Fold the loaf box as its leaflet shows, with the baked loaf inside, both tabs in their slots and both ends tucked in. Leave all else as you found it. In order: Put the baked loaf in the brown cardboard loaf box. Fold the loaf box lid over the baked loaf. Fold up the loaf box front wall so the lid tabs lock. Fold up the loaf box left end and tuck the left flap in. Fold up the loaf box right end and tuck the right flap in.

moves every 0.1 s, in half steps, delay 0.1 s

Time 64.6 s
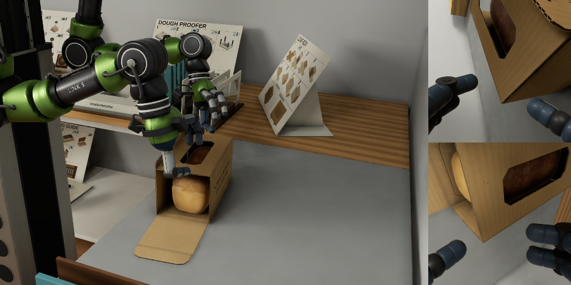C524 R489599452544576547521440578050t500463631i512531630m488531631e389573462 L502601511530548417484588545054t500532630i512471646m488453646e406570572

R451556389494488523500 L505478465539532476500
R454576402493486524500 L500488451542530476500
R458594414490486525500 L496500433543528477500
R463608427490486525500 L491510423542526478500
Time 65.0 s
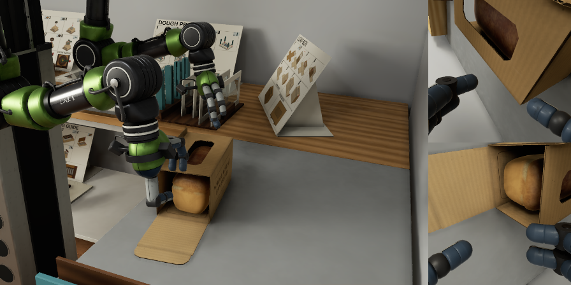C524 R481606434532582548521445580046t500467630i512531630m488531631e393573460 L503598506524561425505577564054t500532630i512470646m488453646e414571572

R472620446489488522500 L492510438530518485500
R481622465492490519500 L494506464
R488590482494494513500 L495502487
R493550493
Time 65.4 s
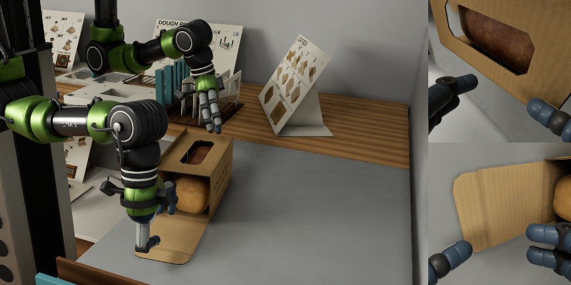C524 R476624424518587546522451584046t500467630i512531630m488531631e396573458 L503600496522572435519563576054t500532630i512470646m488453646e422572571

R496520499
hold
hold
hold
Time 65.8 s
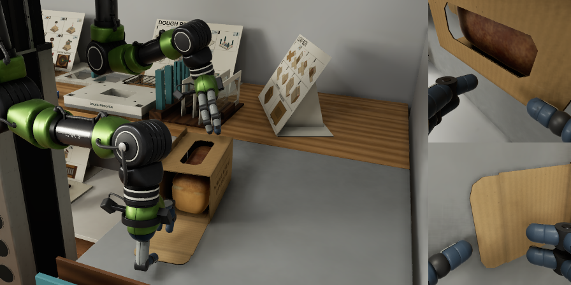C524 R476631423515588545522453585046t500467630i512531630m488531631e397572457 L502600496522573435520562576054t500532630i512470646m488453646e422572571

hold
hold
hold
L498498503
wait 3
Ri500492504m500492504
Rm500496505
